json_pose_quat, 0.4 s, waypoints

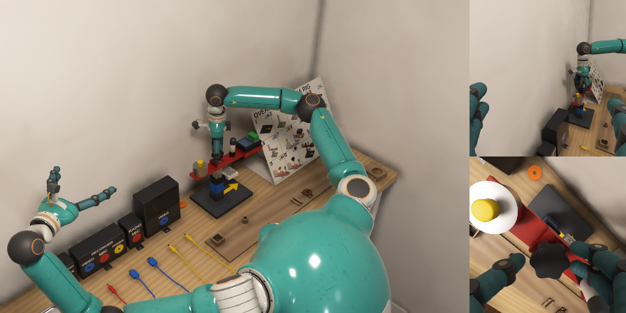R 554 -191 225, 0 0 -100, 72 -70 0, 49, tips 0 -33 146, 12 33 147, -12 32 146. L 467 343 469, 50 -87 -7, -87 -49 -11, 126, tips 0 75 145, 12 -74 147, -12 -74 147. Base. Camera -445 738 1297, 55 -56 -62, -70 -71 2
{"right": {"position": [0.554, -0.191, 0.225], "rotation": [0.001, 0.921, 0.389, 0.000], "gripper": 0.049, "thumb": [0.000, -0.033, 0.146], "index": [0.012, 0.033, 0.147], "middle": [-0.012, 0.032, 0.146]}, "left": {"position": [0.467, 0.343, 0.469], "rotation": [0.308, 0.611, -0.402, 0.608], "gripper": 0.126, "thumb": [0.000, 0.075, 0.145], "index": [0.012, -0.074, 0.147], "middle": [-0.012, -0.074, 0.147]}, "base": [0.000, 0.000, 0.000]}

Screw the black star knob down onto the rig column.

{"right": {"position": [0.554, -0.192, 0.225], "rotation": [0.001, 0.681, 0.732, 0.001], "gripper": 0.042, "thumb": [0.000, -0.029, 0.146], "index": [0.012, 0.029, 0.147], "middle": [-0.012, 0.028, 0.146]}}
